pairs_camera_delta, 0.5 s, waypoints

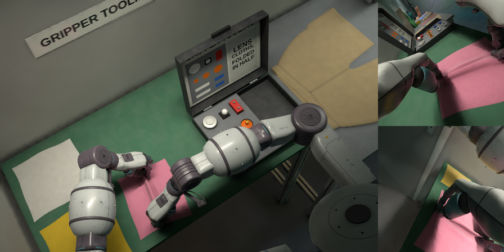R -89 332 1501, 4 49 87, -86 45 -21, 0, tips 23 59 151, 30 75 154, 6 56 152. L -192 184 1589, 4 50 87, -86 45 -22, 0, tips 21 -64 149, 30 -81 154, 6 -85 153. Base. Camera 1490, -4 -49 -87

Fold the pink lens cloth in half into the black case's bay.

R: position x=+0 y=-17 z=-30 thumb thumb_x=+1 thumb_y=+16 thumb_z=-7 index index_x=-1 index_y=-12 index_z=-4 middle middle_x=+1 middle_y=-3 middle_z=-2 | L: position x=-1 y=-17 z=-30 rotation rx=+0.0 ry=-0.1 rz=+0.0 thumb thumb_x=+2 thumb_y=-13 thumb_z=-6 index index_x=+0 index_y=+13 index_z=-4 middle middle_x=+0 middle_y=+1 middle_z=+0 | base forward=+0 left=+0 turn_left=+0.0
